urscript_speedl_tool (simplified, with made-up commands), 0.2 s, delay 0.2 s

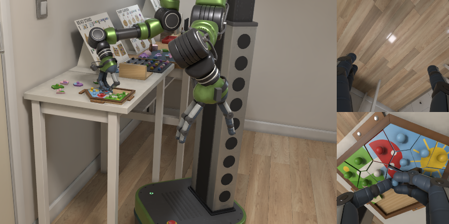R -227 563 1733, 5 100 -5, -73 7 68, 2, tips 0 -10 129, 12 10 131, -12 8 130. L 125 419 982, 0 100 0, 92 0 38, 126, tips 0 75 145, 12 -74 147, -12 -74 147. Base. Camera 589, 2 35 94, 100 -6 0

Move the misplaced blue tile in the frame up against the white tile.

right: speedl(in_tool([0.003, -0.001, 0.011, 0.01, -0.01, 0.01]), a=5)
right: rq_move(255)
right: set_thumb([0.000, 0.000, 0.000])
right: set_index([0.000, 0.000, 0.000])
right: set_middle([0.000, 0.000, 0.000])
left: speedl(in_tool([0.000, 0.000, 0.000, 0.00, 0.00, 0.00]), a=5)
left: rq_move(0)
left: set_thumb([0.000, 0.000, 0.000])
left: set_index([0.000, 0.000, 0.000])
left: set_middle([0.000, 0.000, 0.000])
set_base([0.000, 0.000, 0.00])
